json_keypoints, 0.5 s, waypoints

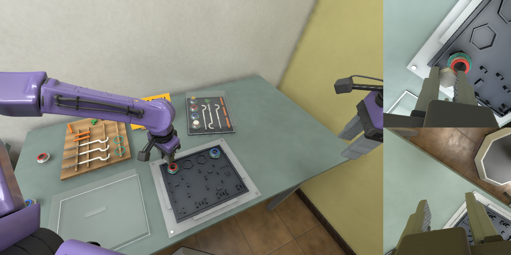R 440 -300 1109, 0 0 -100, -98 20 0, 50. L 414 169 927, 1 1 -100, -43 -90 -1, 23. Base. Camera 127 16 1433, 65 15 -74, 22 -98 0
{"right": {"points": [440.7, -299.5, 1229.5, 474.7, -306.6, 1109.4, 406.3, -292.8, 1109.5]}, "left": {"points": [412.8, 168.1, 1047.5, 404.3, 149.9, 927.2, 422.7, 188.6, 927.7]}, "base": [0.0, 0.0, 0.000]}

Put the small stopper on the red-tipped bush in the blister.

{"right": {"points": [441.0, -298.0, 1229.6, 475.1, -305.1, 1109.6, 406.6, -291.2, 1109.6]}, "left": {"points": [404.4, 151.6, 1040.4, 397.0, 135.4, 920.4, 412.4, 167.7, 920.4]}, "base": [0.1, 0.0, 0.000]}
